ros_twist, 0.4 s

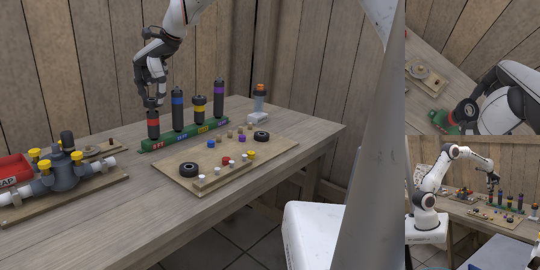R 571 553 952, 0 -1 -100, 57 82 0, 29, tips 21 31 177, 22 99 178, 9 64 89, -14 61 80, -31 59 72. Base. Camera -270 280 1218, 90 12 -41, 13 -99 1

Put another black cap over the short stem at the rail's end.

twist: {linear: {x: 0.002, y: 0.001, z: -0.011}, angular: {x: 0.02, y: 0.00, z: 0.00}}
gripper: {position: 0.014}
thumb: {thumb_x: 0.000, thumb_y: 0.000, thumb_z: 0.000}
index: {index_x: 0.000, index_y: 0.000, index_z: 0.000}
middle: {middle_x: 0.000, middle_y: 0.000, middle_z: 0.000}
ring: {ring_x: 0.000, ring_y: 0.000, ring_z: 0.000}
little: {little_x: 0.000, little_y: 0.000, little_z: 0.000}
cmd_vel: {linear: {x: 0.000, y: 0.000}, angular: {z: 0.000}}
